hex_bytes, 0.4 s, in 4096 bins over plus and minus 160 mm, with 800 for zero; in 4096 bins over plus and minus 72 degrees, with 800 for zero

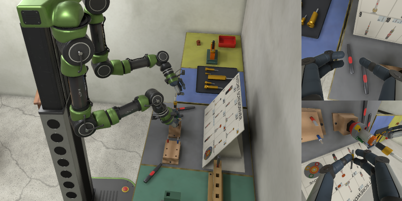R 115 1202 1358, 48 68 55, -13 -57 81, 3, tips 0 -7 146, 12 17 146, -12 9 146. L 168 1239 1635, 58 82 -2, -4 0 -100, 32, tips 0 25 130, 12 -24 131, -12 -24 131. Base. Camera 2223, -1 62 78, 100 2 0

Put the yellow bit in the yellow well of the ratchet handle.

8CF9047DF86698550CFFF800800800800800800800800800800800800800800800BF2800800800800800800800800800800800800
